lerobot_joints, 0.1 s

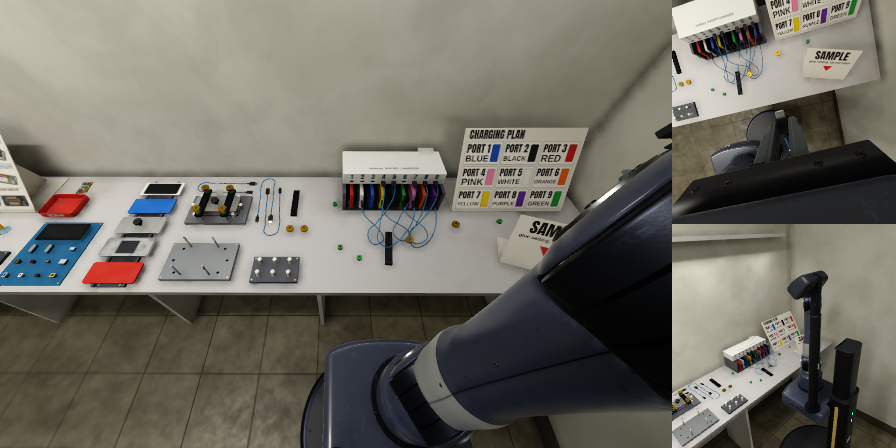R joints 59 6 69 15 96 -59, 299 -289 1284, 28 1 -96, 5 -100 0, 15. Torso joints 523. Base. Head 0 52. Camera 15 154 1541, 61 0 -79, 0 -100 0
{"j1.pos": 59.0, "j2.pos": 6.2, "j3.pos": 69.5, "j4.pos": 14.5, "j5.pos": 96.1, "j6.pos": -59.4, "grip.pos": 14, "t1.pos": 522.8, "forward.pos": 0.0, "left.pos": 0.0, "turn_left.pos": 0.0, "pan.pos": 0.0, "tilt.pos": 52.1}

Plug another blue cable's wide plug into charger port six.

{"j1.pos": 59.0, "j2.pos": 6.2, "j3.pos": 69.4, "j4.pos": 14.5, "j5.pos": 96.2, "j6.pos": -59.4, "grip.pos": 0, "t1.pos": 522.8, "forward.pos": -0.3, "left.pos": 53.2, "turn_left.pos": -0.1, "pan.pos": -0.2, "tilt.pos": 51.9}
